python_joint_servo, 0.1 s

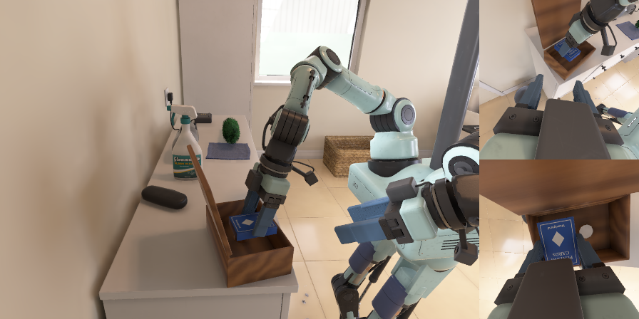R joints -22 60 31 78 -65 59 62, 455 168 112, 30 7 -95, 23 -97 0, 66. L joints -64 -72 -63 129 -55 50 -29, 311 320 210, 64 -51 -57, -62 -78 0, 61. Torso joints 338. Camera 532 723 503, -7 -92 -40, -100 7 2
right.servo_j([-0.380, 1.040, 0.537, 1.360, -1.137, 1.026, 1.080])
right.gripper.move(0.066)
left.servo_j([-1.122, -1.254, -1.100, 2.256, -0.968, 0.870, -0.507])
left.gripper.move(0.061)
torso.move(0.338)

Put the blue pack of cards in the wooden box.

right.servo_j([-0.377, 1.097, 0.493, 1.371, -1.180, 0.955, 1.122])
right.gripper.move(0.063)
